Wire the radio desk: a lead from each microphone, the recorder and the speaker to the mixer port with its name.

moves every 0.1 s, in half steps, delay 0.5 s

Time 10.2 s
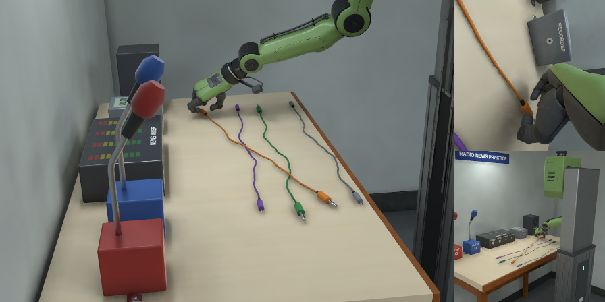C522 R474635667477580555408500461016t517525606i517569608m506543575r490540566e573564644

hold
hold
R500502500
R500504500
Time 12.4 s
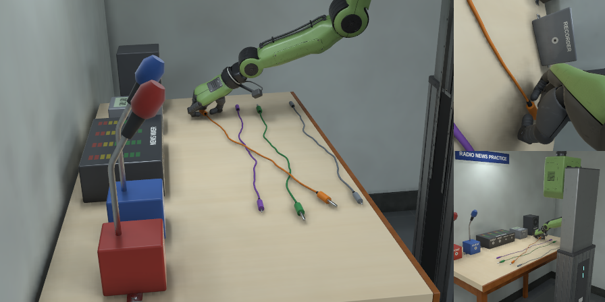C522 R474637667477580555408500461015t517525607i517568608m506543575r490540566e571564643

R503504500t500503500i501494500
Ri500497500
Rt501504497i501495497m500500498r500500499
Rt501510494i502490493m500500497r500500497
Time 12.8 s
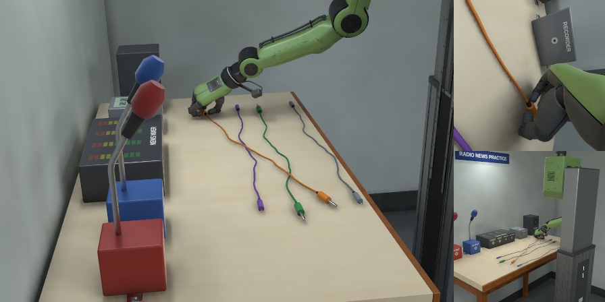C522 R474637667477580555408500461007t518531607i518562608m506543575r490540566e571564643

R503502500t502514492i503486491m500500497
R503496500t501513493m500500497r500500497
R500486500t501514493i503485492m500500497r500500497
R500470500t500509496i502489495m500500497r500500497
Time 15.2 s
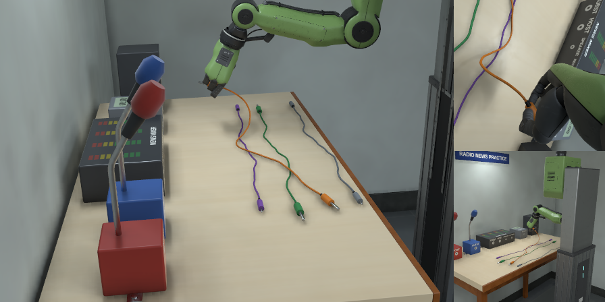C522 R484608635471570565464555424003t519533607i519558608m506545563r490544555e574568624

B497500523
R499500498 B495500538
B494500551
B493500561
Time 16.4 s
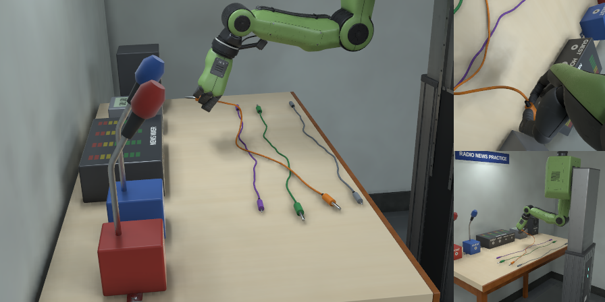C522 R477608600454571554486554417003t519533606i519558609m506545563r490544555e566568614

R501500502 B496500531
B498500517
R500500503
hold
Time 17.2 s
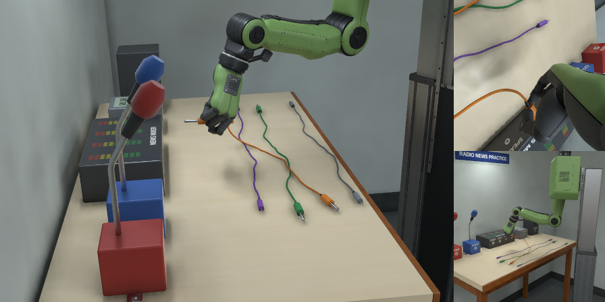C522 R480608565441571539510554417003t519533606i519558609m506545563r490544555e562568605

R500504500
R492520499502500499500
R483542498505500496500
R475558497506500495500
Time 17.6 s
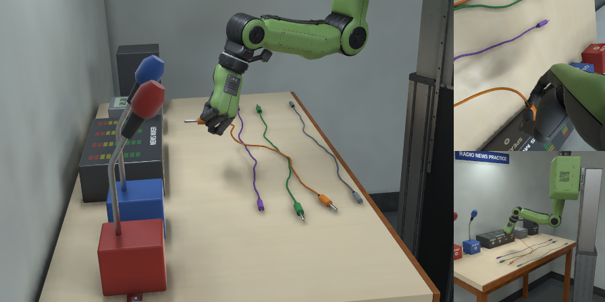C522 R480608565441570539510555417003t519533606i519558609m506545563r490544555e562568605

R472568496505500494500t499506497i501491494
R475562497505500496500t499507497i501490494
R483548498503500498500t500509496i502488493
R490532497t501510495i503487492
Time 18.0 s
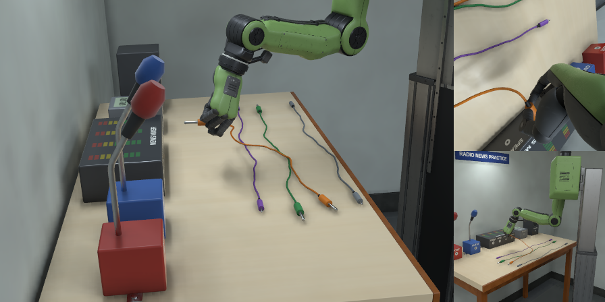C522 R478612565442571540511556417003t519533606i519558609m506545563r490544555e560568604

R493518498502500499500i503488492
Rt500505498i502492495
hold
R502500499
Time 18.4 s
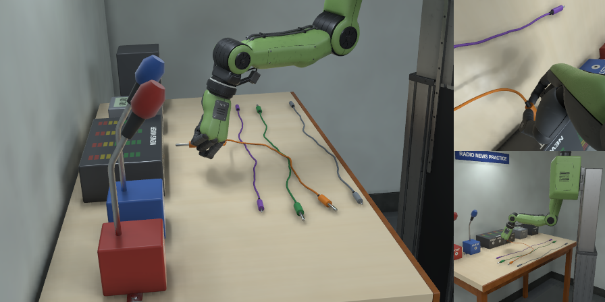C522 R473624565444571542512558419003t518533607i518558608m506545563r490544555e554567601

hold
hold
hold
R487500500497504502500
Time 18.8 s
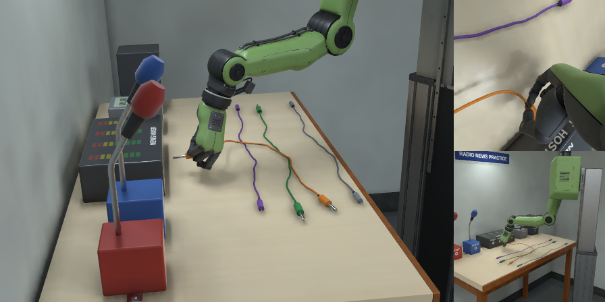C522 R472627565445571543513558420003t518533606i520558608m506545563r490544555e553567600

R474500500495508504500
R473500498
R483500498500502500500
R489500499
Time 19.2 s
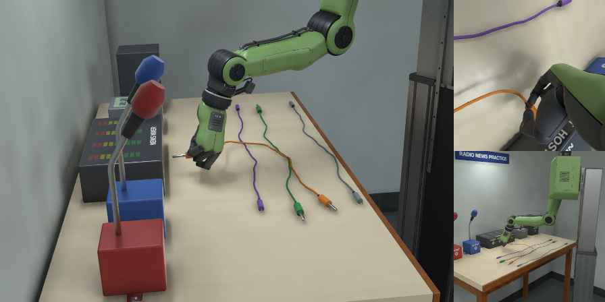C522 R472627565445571543513558420003t518533607i519558608m506545563r490544555e553567600

R490498497
R492500499
R492500499
hold
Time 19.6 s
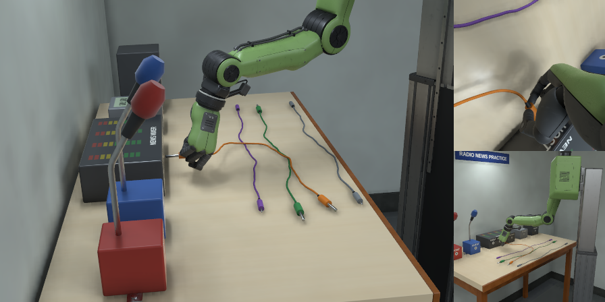C522 R468628565445571544509557419003t518533607i519558608m506545563r490544555e549566599

R497500500500500500500
hold
hold
Rt500507497i501491494r500499501
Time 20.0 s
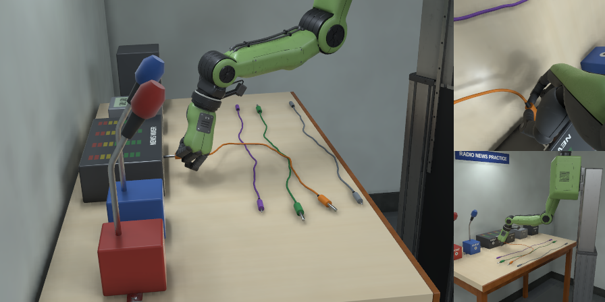C522 R465627564445571544509558419003t518533607i519558608m506545563r490544555e547565598

Rt501511495i502487492
Rt502512494i503486491
R499498498t502512494
R492498499
R486498498t502515492i504484489
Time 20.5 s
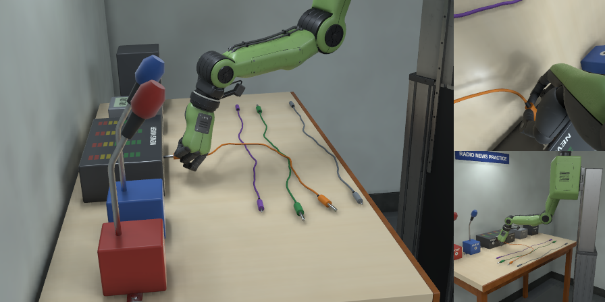C522 R465628564445571545509558419003t518533607i519558608m506545563r490544555e547565598

R484498499502500499500r500501499
R482498499504498499500
R479498499506496498500t501517491i504481487
R479498499506496498500t502520489i505479485
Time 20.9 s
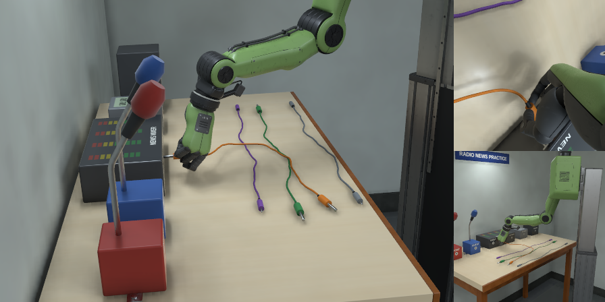C522 R465627564445571545509558419003t518533606i518558608m506545563r490543556e546565598

R478496497504496499500t502522486i505477482
R472494496t502525484i506476480
R469496496t502525484i506475479
R469496496
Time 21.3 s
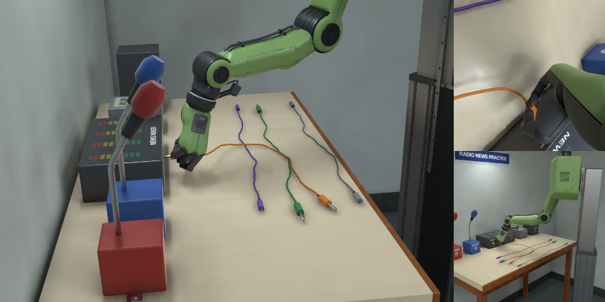C522 R463628564446571546510559420003t518533606i518558608m506545563r490544555e543563596

R475494497t501525484
R483494498
hold
hold
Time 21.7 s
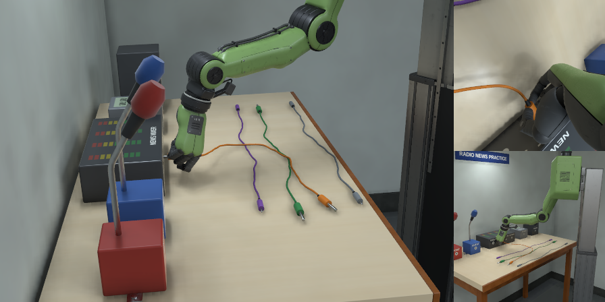C522 R460628564446570546513562422002t520534606i519558608m506545563r490544555e540562595

R493496498494504505500
R504496499491508507500
R504496499
hold
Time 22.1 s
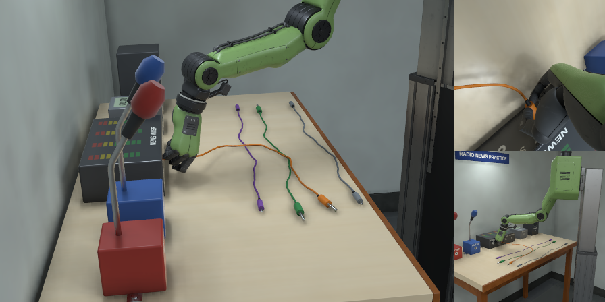C522 R459628564446570547513562422002t520534606i519558608m506545563r490544555e539561594

Ri506474477
hold
R502498499
hold
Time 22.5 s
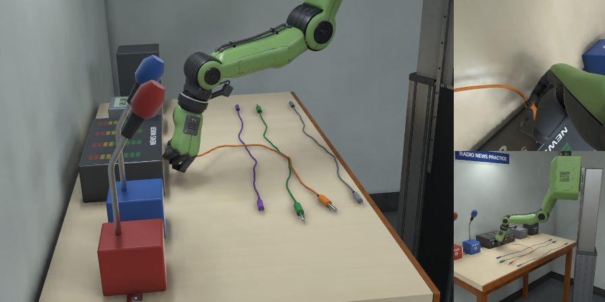C522 R459628564445570546509559420002t519534606i518558608m506545563r490544555e541563596

hold
hold
Rt501522487i505477481
R503498498t500510495i502489493
Rt500499500i500501500
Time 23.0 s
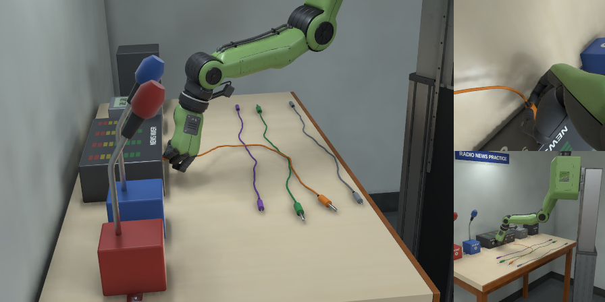C522 R459628564445570546509559420002t519534606i519558608m506545563r490544555e541563596

Rt500498500i499502500
Rt500497500i499503500
R502500499t500496500i500504499
R506494498t499493501i499508500m500499504r500498504
R512486493499500498500t499494500i499506500m500498507r500499505
R521468488t499499499m500498507r500499505
R528452491498502497500i500501499m500500506r500499505
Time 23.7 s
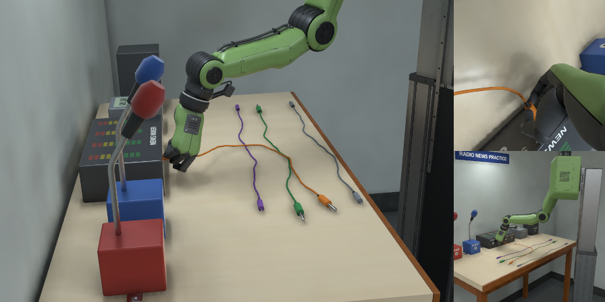C522 R460627563445570545509559420005t518532607i518560609m506545563r490544555e541563596

R537446525496520495500m500501504r500499505
R543450563497542492500m500501503r500498504
R548466594498560491500
R547484610498572491500r500499501
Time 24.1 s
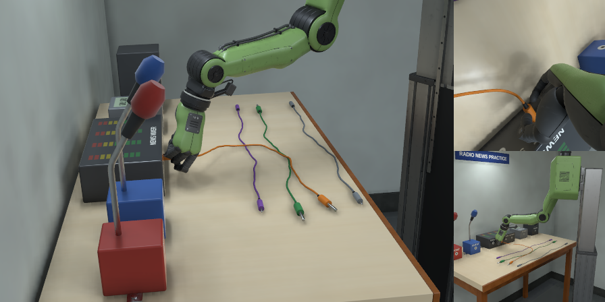C522 R461625562446571545509558419015t518525607i517567608m506543568r490542559e544564596

R548494617502576493500
R546494618505576496500
R548492617508576501500
R548492617511576504500
